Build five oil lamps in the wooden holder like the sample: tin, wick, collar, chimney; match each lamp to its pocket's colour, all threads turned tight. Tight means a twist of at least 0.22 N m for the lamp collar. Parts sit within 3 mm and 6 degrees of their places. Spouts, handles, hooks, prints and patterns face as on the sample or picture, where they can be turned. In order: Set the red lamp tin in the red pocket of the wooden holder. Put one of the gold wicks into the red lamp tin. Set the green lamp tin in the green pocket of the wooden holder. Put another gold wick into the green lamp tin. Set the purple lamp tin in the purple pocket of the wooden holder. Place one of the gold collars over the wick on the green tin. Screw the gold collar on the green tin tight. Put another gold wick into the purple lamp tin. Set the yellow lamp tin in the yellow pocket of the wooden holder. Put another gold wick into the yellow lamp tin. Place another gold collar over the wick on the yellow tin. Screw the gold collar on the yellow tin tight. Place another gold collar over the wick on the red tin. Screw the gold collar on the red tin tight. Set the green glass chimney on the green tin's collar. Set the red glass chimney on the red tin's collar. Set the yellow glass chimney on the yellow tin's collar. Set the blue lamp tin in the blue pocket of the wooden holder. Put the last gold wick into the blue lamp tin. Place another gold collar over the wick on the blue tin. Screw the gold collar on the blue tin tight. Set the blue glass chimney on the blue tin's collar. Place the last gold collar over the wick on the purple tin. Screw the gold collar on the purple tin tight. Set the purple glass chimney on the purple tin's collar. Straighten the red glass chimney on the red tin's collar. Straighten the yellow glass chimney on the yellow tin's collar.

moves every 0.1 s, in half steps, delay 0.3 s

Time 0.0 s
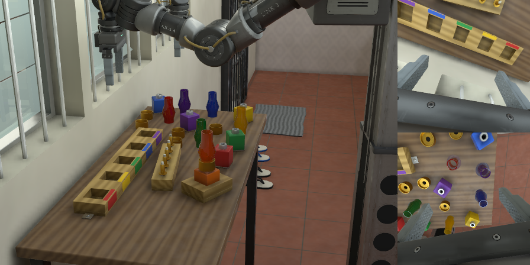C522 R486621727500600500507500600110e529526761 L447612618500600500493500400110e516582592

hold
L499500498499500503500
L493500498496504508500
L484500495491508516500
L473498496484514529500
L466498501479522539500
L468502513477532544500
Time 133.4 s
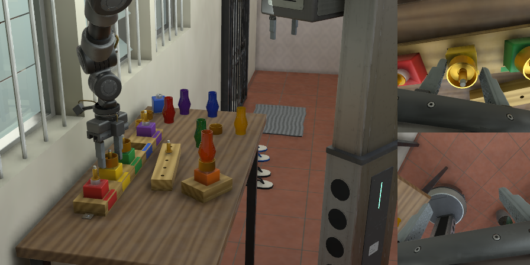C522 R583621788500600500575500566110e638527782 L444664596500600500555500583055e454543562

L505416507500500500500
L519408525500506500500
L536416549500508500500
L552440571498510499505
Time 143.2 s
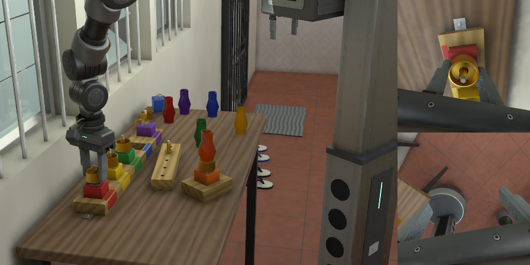C522 R583621788500600500575500566110e637526782 L438662569500600500416500554043e461538548

L501506498500586500500e494498508
L501506498500610500500
L499506497500612500500
L500506496500614500500
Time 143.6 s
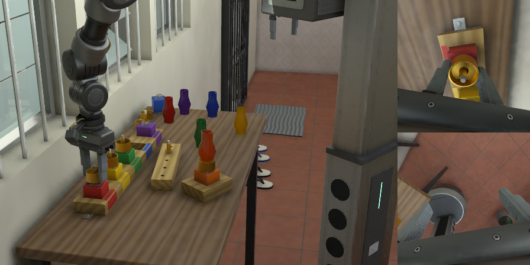C522 R583621788500600500575500566110e637526782 L438662569500600500421500561043e461538549

L500506496500600500512
L502506496500524500500
L501504498500442500500
L500500500500394500500
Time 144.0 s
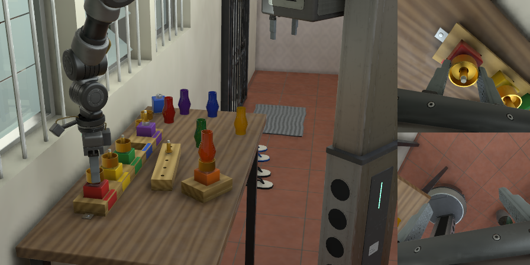C522 R583621788500600500575500566110e637526782 L438662569500600500486500599043e460538549

L500498500500386500500
L500498500500384500500
L500498500500382500500
L500500500500382500500
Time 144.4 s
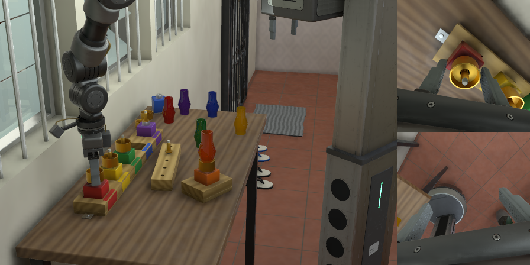C522 R583621788500600500575500566110e637526782 L438663569500600500467500595055e460538549

L500500500500384500500
L499500502500386500500
L500500500500386500500
L500500500500384500500e499498502
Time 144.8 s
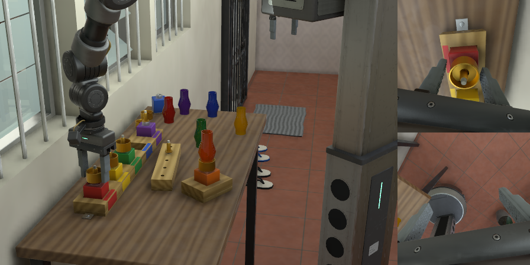C522 R583621788500600500575500566110e637526782 L438663569500600500408500540055e461538549

L500498500500384500500
L499498502500384500500
L503500499500384500500
L501500498500382500500
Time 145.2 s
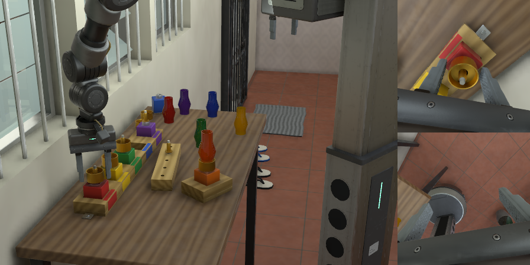C522 R583621788500600500575500566110e637526782 L438663569500600500408500462055e461539548

L501500498501384498481
L500500500500384500500
L502500501500400500500
L501500503500474500500
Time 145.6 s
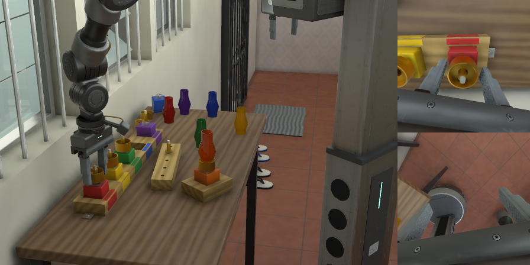C522 R583621788500600500575500566110e637526782 L438663569500600500465500406055e461539548

L500500500500558500500
L500500500500606500500e495496506
L501500498500618500492
L500500500500616500500
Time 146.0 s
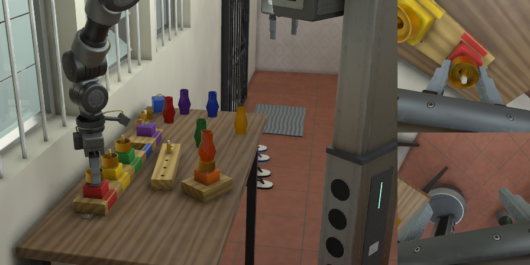C522 R583621788500600500575500566110e637526782 L438663569500600500523500403043e461539548

L500500500500616500500
L500500500500616500500
L501500498500616500500
L503500499498614499500
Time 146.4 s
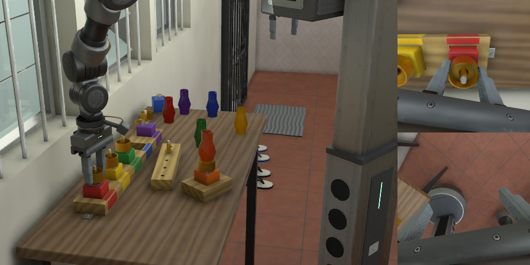C522 R583621788500600500575500566110e637526782 L438663569500600500457500410043e461538549

L503500499498616499500
L502500501501616498500
L502500501501616498500
L502500501498616499500
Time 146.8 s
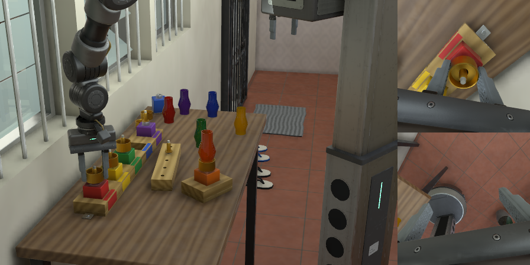C522 R583621788500600500575500566110e637526782 L438663569499600500402499479043e461538549

L503500499498616499500
L503500499500618500500e495496506
L503500499501616498500
L503500499498616499500
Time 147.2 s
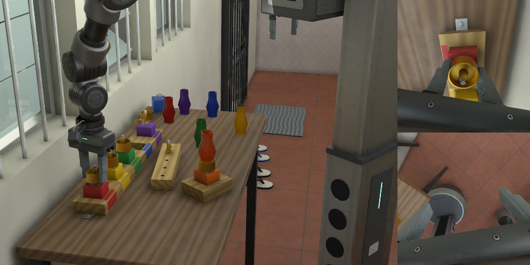C522 R583621788500600500575500566110e637526782 L438663569499600500418499557043e461539549

L503500499498600499512
L501500498500526500500
L501500498500442500500
L500498500500394500500
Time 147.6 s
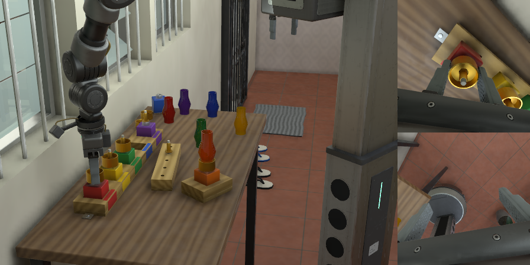C522 R583621788500600500575500566110e637526782 L438663569500600501476499597043e460538550

L500500500500384500500
L500500500500384500500
L500500500500384500500
L500498500500384500500
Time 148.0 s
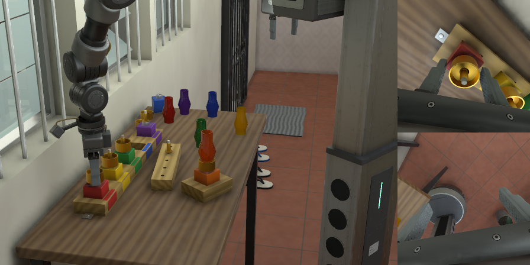C522 R583621788500600500575500566110e637526782 L438663569500600500468500595055e460538549

L500500500500384500500
L500500500501384498500
L500500500501384498500
L500500500500382500500e496498504
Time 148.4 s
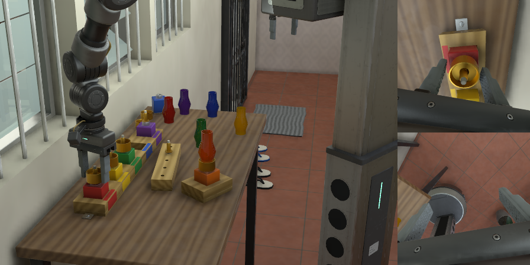C522 R583621788500600500575500566110e637526782 L438663569500600500409500541055e461539549

L501500498498384499500
L499498502500384500500
L500500500500384500500
L503500499500384500500
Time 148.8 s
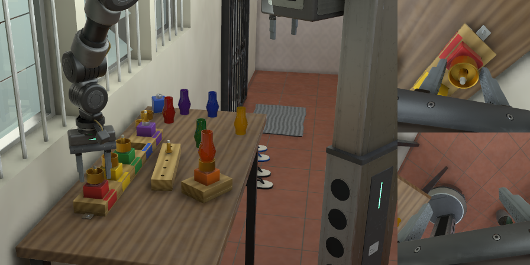C522 R583621788500600500575500566110e637526782 L438663569500600500408500462055e461539549

L500500500500384500482
L500500500500384500500
L500500500500392500500
L501500498500430500500
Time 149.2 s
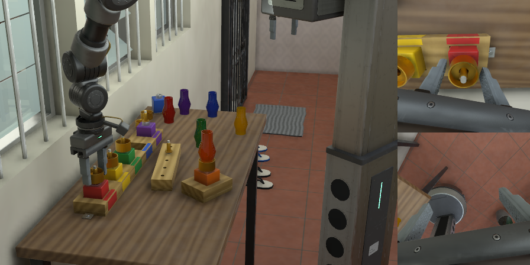C522 R583621788500600500575500566110e637526782 L438663569500600500465500406055e461539549

hold
L501500498500494500492
hold
hold
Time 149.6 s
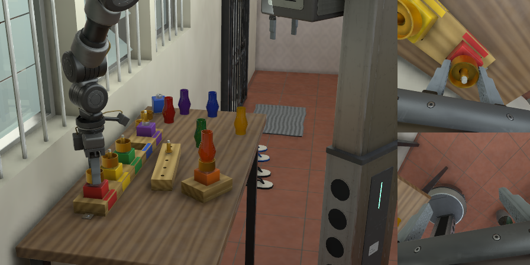C522 R583621788500600500575500566110e637526782 L438663569500600500534500406043e461539548

hold
hold
L501500498500546500500
L501500498500592500500
L500500500500614500500
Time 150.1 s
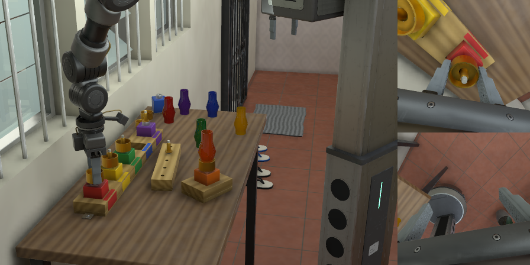C522 R583621788500600500575500566110e637526782 L438663569500600500536500407043e461539548

L500500500500614500500
L500500500500616500500
L500500500500616500500
L500500500500616500500e494496508
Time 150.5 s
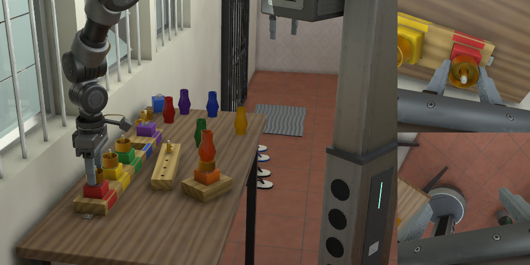C522 R583621788500600500575500566110e637526782 L438663569500600501476501403043e461539548

L501500498500616500500
L500500500500616500500
L503500499499616502500
L503500499499618502500
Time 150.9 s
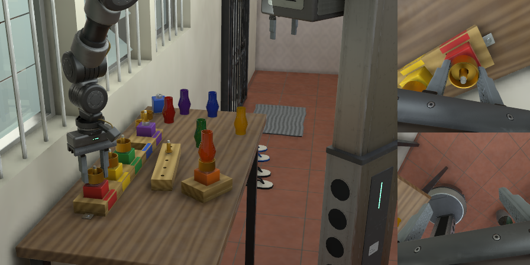C522 R583621788500600500575500566110e637526782 L438663569500600501413500450043e461539549

L501500498500616500500
L500500500498616499500
L500500500498616499500
L501500498500616500500
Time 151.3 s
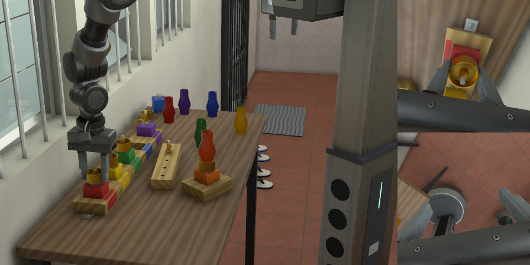C522 R583621788500600500575500566110e637526782 L438663569500600501405499530043e460538549

L501500498500616500500
L501500498500616500500
L501500498500602500512
L501498498500526500500
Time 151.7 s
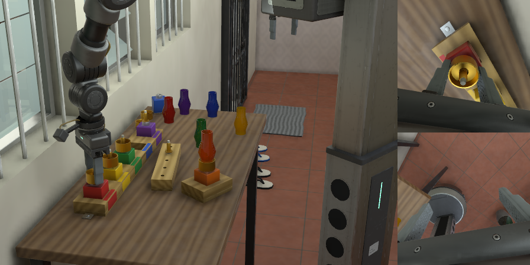C522 R583621788500600500575500566110e637526782 L438663569500600501456500590043e460539549

L501498498500442500500
L500500500500396500500e495498506
L499500502498386499500
L498500504500384500500
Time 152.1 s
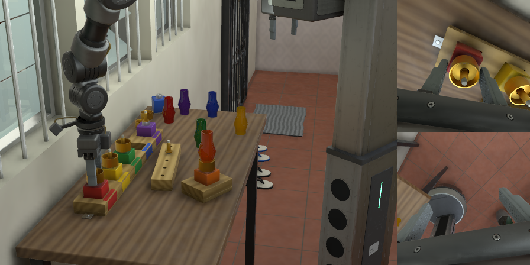C522 R583621788500600500575500566110e637526782 L438663569500600500496500600055e460538549

L502500501500382500500
L500500500500384500500
L500498500500384500500
L501500498498384499500
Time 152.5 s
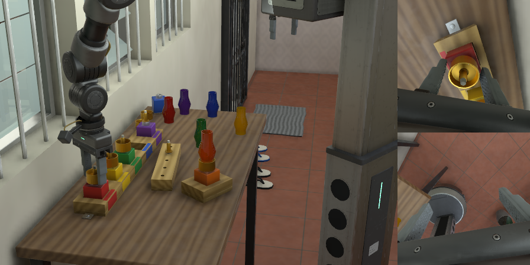C522 R583621788500600500575500566110e637526782 L438663569500600500425500566055e460538550

L500500500500386500500
L499500502500384500500
L500500500500384500500
L500500500500384500500
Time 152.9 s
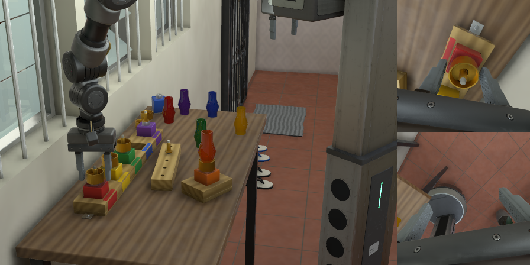C522 R583621788500600500575500566110e637526782 L438663569500600500400500491055e460539549

L503500499500382500500
L500498500500384500500
L500500500500384500482
L500500500500384500500
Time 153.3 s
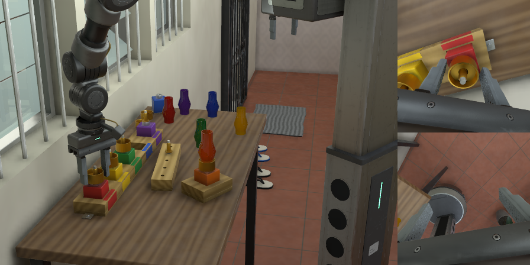C522 R583621788500600500575500566110e637526782 L438663569500600500439500421055e461539549

L500500500500392500500
L501500498500430500500
L501500498500470500500
hold
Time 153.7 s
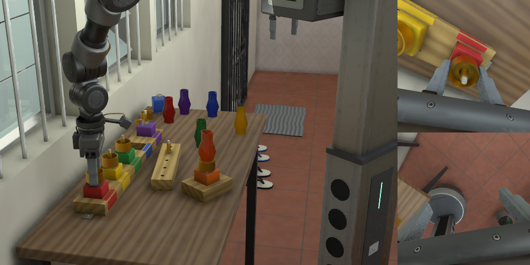C522 R583621788500600500575500566110e637526782 L438663569500600500506500400044e461539548

L501500498500500500490
hold
hold
hold
L501500498500546500500e495496506
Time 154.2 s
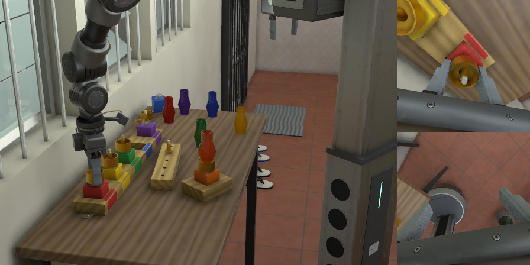C522 R583621788500600500575500566110e637526782 L438663569500600500536500407043e461540548

L501500498500590500500
L500500500500614500500
L500500500500616500500
L500500500500616500500
L500500500500616500500
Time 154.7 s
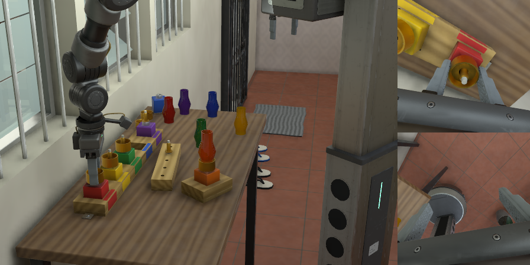C522 R583621788500600500575500566110e637526782 L438663569500600501497501400043e461539549

L500500500500616500500
L500500500500618500500
L500500500499616502500
L503500499499614502500
